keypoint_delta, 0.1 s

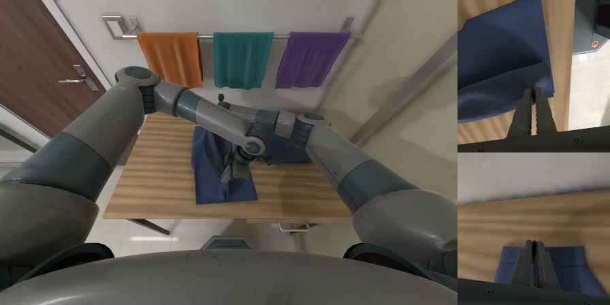R -105 625 665, -33 75 58, 92 39 2, 8. L -16 560 268, -35 93 -1, 0 -1 -100, 8. Base. Head 0 54. Camera 1482, 0 82 58, 100 0 0

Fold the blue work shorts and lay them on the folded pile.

R513508503500503496491500495 L529529499489496507489496498 B500500500 E500500
